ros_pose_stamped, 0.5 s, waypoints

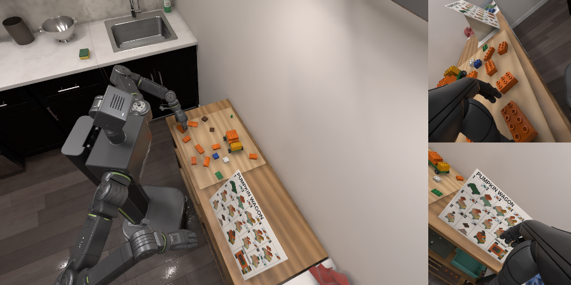R 359 -339 1152, 0 0 -100, 91 42 0, 81, tips 13 -10 103, 18 89 104, 3 90 105, -11 90 102, -24 88 86. L 201 400 877, 0 0 -100, -73 69 0, 75, tips 13 5 104, 20 -83 105, 5 -84 105, -9 -34 55, -18 -33 50. Base. Camera 480 -497 2068, -4 55 -83, 99 10 2
right_pose: {position: {x: 0.3587, y: -0.3386, z: 1.1522}, orientation: {x: -0.537, y: -0.843, z: -0.001, w: 0.001}}
right_gripper: {position: 0.0806}
right_thumb: {thumb_x: 0.0126, thumb_y: -0.0104, thumb_z: 0.1033}
right_index: {index_x: 0.0177, index_y: 0.0890, index_z: 0.1043}
right_middle: {middle_x: 0.0033, middle_y: 0.0896, middle_z: 0.1053}
right_ring: {ring_x: -0.0105, ring_y: 0.0899, ring_z: 0.1022}
right_little: {little_x: -0.0237, little_y: 0.0878, little_z: 0.0858}
left_pose: {position: {x: 0.2005, y: 0.4001, z: 0.8768}, orientation: {x: 0.395, y: -0.919, z: 0.001, w: 0.000}}
left_gripper: {position: 0.0754}
left_thumb: {thumb_x: 0.0126, thumb_y: 0.0045, thumb_z: 0.1043}
left_index: {index_x: 0.0197, index_y: -0.0834, index_z: 0.1053}
left_middle: {middle_x: 0.0050, middle_y: -0.0837, middle_z: 0.1051}
left_ring: {ring_x: -0.0088, ring_y: -0.0342, ring_z: 0.0552}
left_little: {little_x: -0.0181, little_y: -0.0332, little_z: 0.0502}
base: {forward: 0.0000, left: 0.0000, turn_left: 0.000}

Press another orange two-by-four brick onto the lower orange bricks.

right_pose: {position: {x: 0.3597, y: -0.3391, z: 1.1517}, orientation: {x: -0.537, y: -0.843, z: -0.001, w: 0.001}}
right_thumb: {thumb_x: 0.0125, thumb_y: -0.0103, thumb_z: 0.1033}
left_pose: {position: {x: 0.2011, y: 0.3994, z: 0.8476}, orientation: {x: 0.395, y: -0.919, z: 0.001, w: 0.000}}
left_gripper: {position: 0.0634}
left_thumb: {thumb_x: 0.0126, thumb_y: -0.0026, thumb_z: 0.1043}
left_index: {index_x: 0.0196, index_y: -0.0766, index_z: 0.1053}
left_middle: {middle_x: 0.0050, middle_y: -0.0772, middle_z: 0.1051}
left_ring: {ring_x: -0.0088, ring_y: -0.0344, ring_z: 0.0543}
left_little: {little_x: -0.0179, little_y: -0.0333, little_z: 0.0502}
base: {forward: 0.0001, left: 0.0004, turn_left: 0.000}
